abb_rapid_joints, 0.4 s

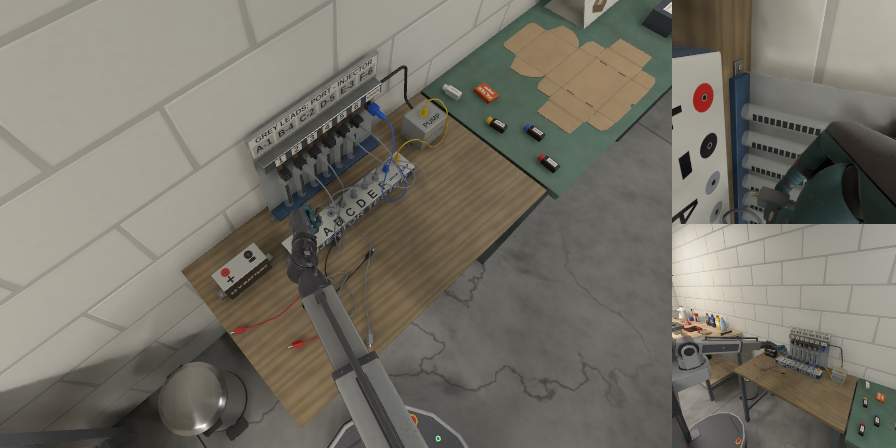R joints 3 74 164 -64 -26 6, 828 -150 901, 28 -79 -55, 95 32 2, 0, tips 16 39 121, 16 62 122, 7 32 70, -8 29 64, -17 31 56. Torso joints 696. Base. Camera 339 40 1949, 38 -20 -90, -50 -87 -2
MoveAbsJ [3.4,74.3,164.3,-63.9,-25.6,5.5], vmax, fine, tool0;
g_MoveTo 0.0;
Set_thumb [16.4,39.0,121.2];
Set_index [15.7,62.2,122.2];
Set_middle [6.6,32.4,69.9];
Set_ring [-7.8,28.8,64.3];
Set_little [-16.8,31.3,56.4];
Set_torso [695.8];
Set_base [0.0,0.0,0.0];

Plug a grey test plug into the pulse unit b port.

MoveAbsJ [7.1,72.2,194.4,-70.0,-23.7,9.3], vmax, fine, tool0;
Set_thumb [18.0,51.5,116.2];
Set_index [18.2,48.7,118.7];
Set_middle [6.6,32.1,70.1];
Set_ring [-8.0,29.1,63.1];
Set_little [-16.3,31.3,57.1];
Set_base [0.1,-0.1,0.0];
